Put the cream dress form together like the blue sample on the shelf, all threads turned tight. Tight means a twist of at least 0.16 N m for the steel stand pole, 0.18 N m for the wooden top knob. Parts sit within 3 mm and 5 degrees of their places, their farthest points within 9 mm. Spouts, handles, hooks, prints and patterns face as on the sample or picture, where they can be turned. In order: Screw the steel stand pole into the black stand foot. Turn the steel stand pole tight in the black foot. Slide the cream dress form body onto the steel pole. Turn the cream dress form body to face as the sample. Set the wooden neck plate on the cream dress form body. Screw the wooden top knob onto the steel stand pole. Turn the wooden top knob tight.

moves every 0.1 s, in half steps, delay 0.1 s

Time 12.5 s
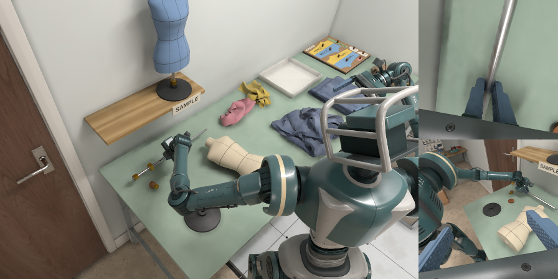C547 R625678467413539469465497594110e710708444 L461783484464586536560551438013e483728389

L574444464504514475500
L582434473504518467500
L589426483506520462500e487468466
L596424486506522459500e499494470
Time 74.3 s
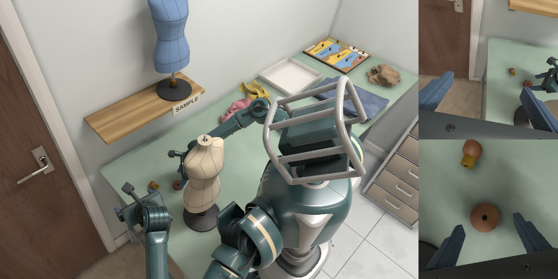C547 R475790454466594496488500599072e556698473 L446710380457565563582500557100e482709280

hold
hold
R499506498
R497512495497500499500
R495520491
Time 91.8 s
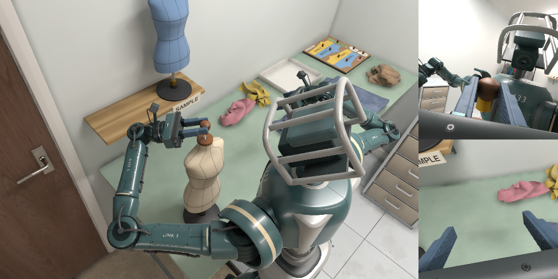C547 R577710501441564548563500578100e675709457 L503662417597474497497500400030e449698347

hold
L500502500
L500504500
L497508499501500502500
L497512499500500504500
L497516499500500504500
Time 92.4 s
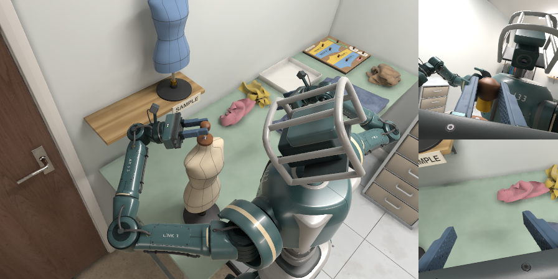C547 R577710501441564548563500578100e675709457 L502664417597475497497501400030e449698346

L500518500502500503500
L500518500
L500516500
L500514500
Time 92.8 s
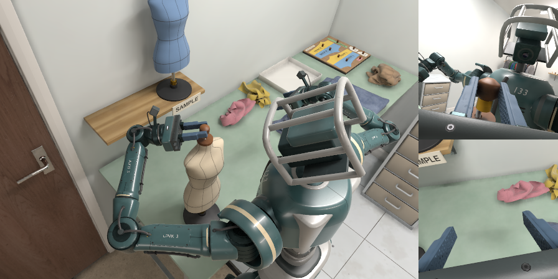C547 R577710501441564548563500578100e675709457 L502667417597477496497501400030e449699346

L500516500
L500518500
L501520502
hold
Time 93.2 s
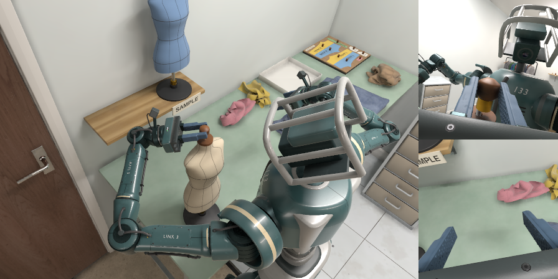C547 R578710501441564548563500578100e675709457 L502667416597475497497502400030e449700346

L501520502497502506500
hold
hold
L501516502
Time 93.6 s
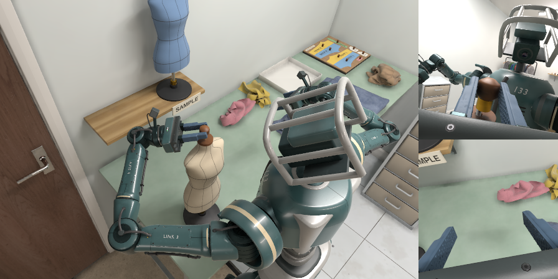C547 R578710501441564548563500578100e675709457 L502667416597475496497502400030e449700346

L501510502
L501500502
L501490502497500502500
L501478502499500498500
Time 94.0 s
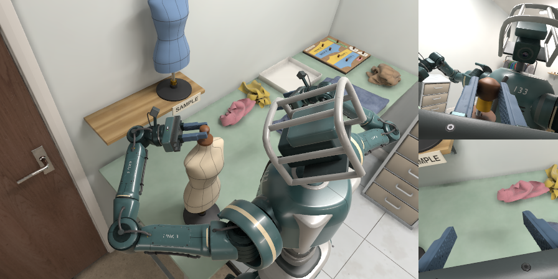C547 R577710501441564548563500578100e675709457 L502667417597477496496501400030e449699346

L502474499500500496500
L502482499
L502490499498500497500
L500494500
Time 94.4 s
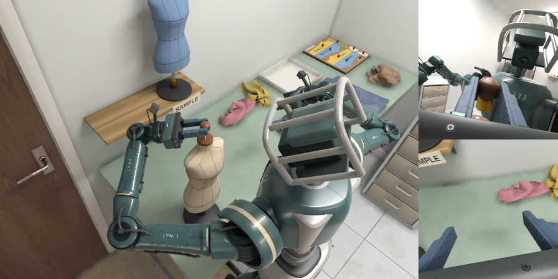C547 R577710501441564548563500578100e675709457 L503663417597475496496500400030e449698347

hold
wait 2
L500502500
L500506500e499492498
L500510500498500501500e500498496
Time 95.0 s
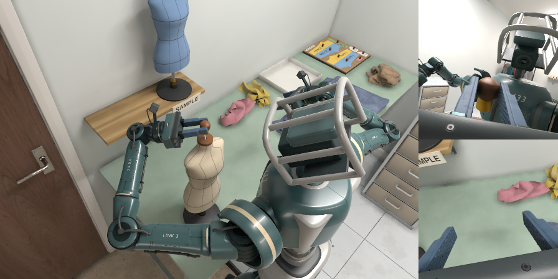C547 R577710501441564548563500578100e675709457 L502662417597474497496500400030e449698347

L500512500497500502500e500500496
L498514501
L498516501497500499500
L500516500
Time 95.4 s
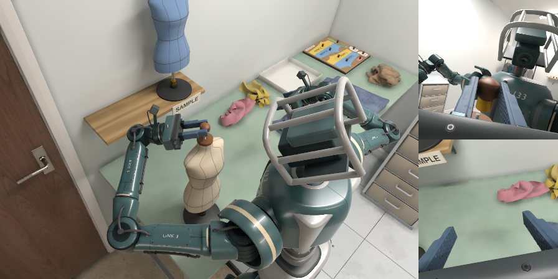C547 R577710501441564548563500578100e675709457 L502665417597475497496498400030e449698346

L500516500498500501500
L500514500
L500514500
L500516500
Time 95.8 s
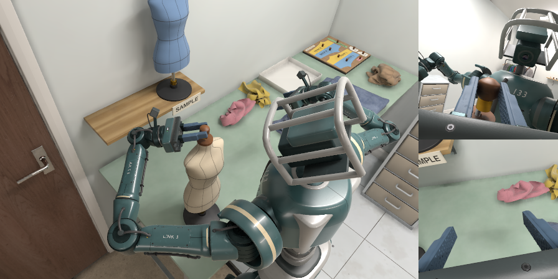C547 R578710501441564548563500578100e675709457 L502667417597474497497498400030e449699345

L501518502
hold
hold
L501514502
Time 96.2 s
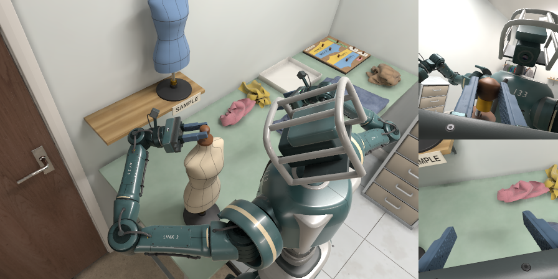C547 R578710501441564548563500578100e675709457 L502667417596473497497499400030e449700345

L501508502
L501500502
L500488500501500502500
L500480500
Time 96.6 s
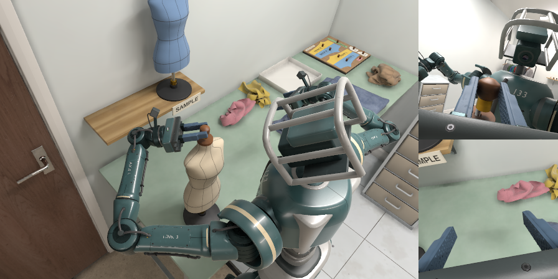C547 R577710501441564548563500578100e675709457 L502667417597475497497497400030e449700345

L502476499
L502482499502500499500
L500488500503500498500
hold
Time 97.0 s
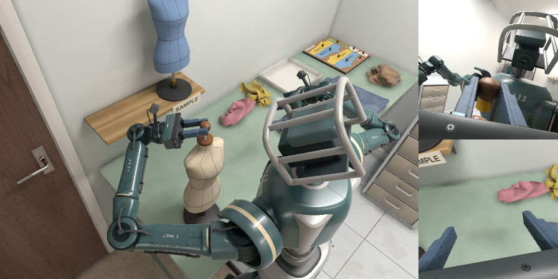C547 R577710501441564548563500578100e675709457 L503663417597474497497499400030e449698346

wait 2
L500502500
L501504502499500498500
L501510502498500497500
L501512502498500497500
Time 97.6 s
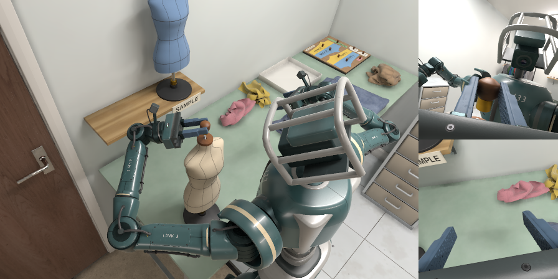C547 R577710501441564548563500578100e675709457 L503663417596474497497500400030e449698347

L498514501500500496500
L498516501
L500518500499500498500
L500516500
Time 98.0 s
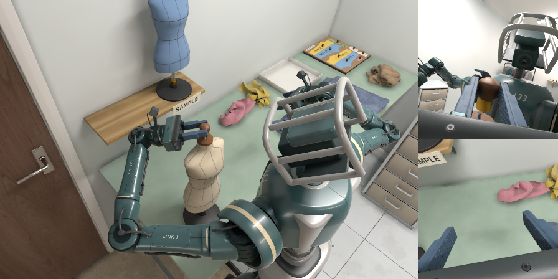C547 R577710501441564548563500578100e675709457 L502666417596471497497499400030e449701346

L500514500e500500496
L500516500e500500500
L500518500e500502500
L501520502e500502500
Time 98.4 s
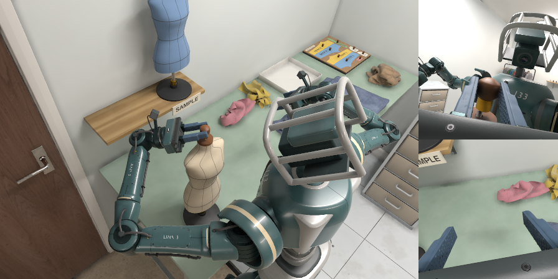C547 R578710501441564548563500578100e675709457 L502667417595469497497500400030e449701346

hold
hold
hold
L498514501
L498508501
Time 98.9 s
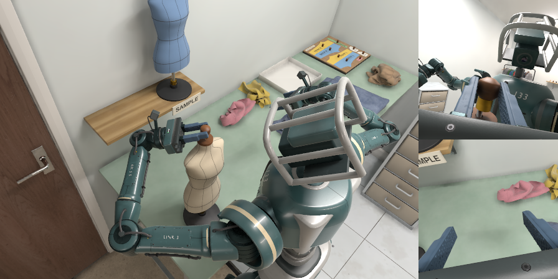C547 R578710501441564548563500578100e675709457 L503667417595469497497500400030e449701346

L498498501
L498486501499502505500
L500476500500500504500
L502476499502500503500
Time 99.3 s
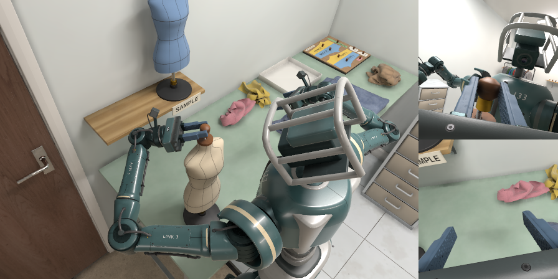C547 R577710501441564548563500578100e675709457 L502665417596472497496499400030e449700346

L501484497502500503500
L499490498502500503500
hold
hold
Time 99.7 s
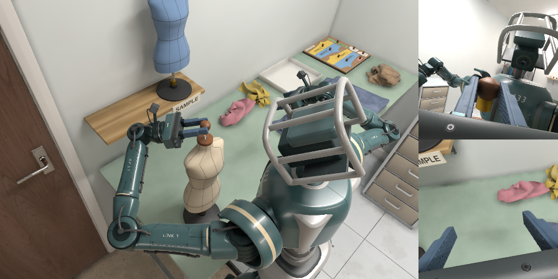C547 R577710501441564548563500578100e675709457 L503662417596474497496500400030e449698347

hold
L500502500499500498500
L500504500501500497500
L500506500500500493500
L500508500501500490500
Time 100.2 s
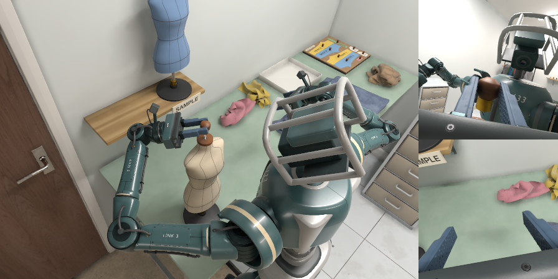C547 R577710501441564548563500578100e675709457 L503663417596473497497500400030e449699346

L498510501501500490500
L498512501501500490500
L500514500501500490500
L500514500
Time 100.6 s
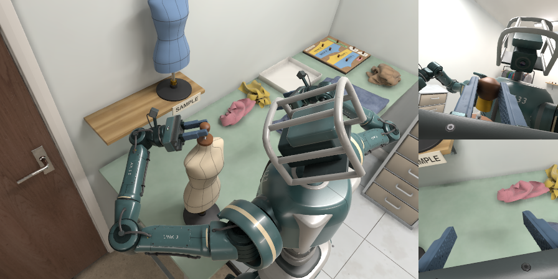C547 R577710501441564548563500578100e675709457 L502665417594466496497501400030e450702346

L500514500501500497500
L500514500
L500514500
L500516500
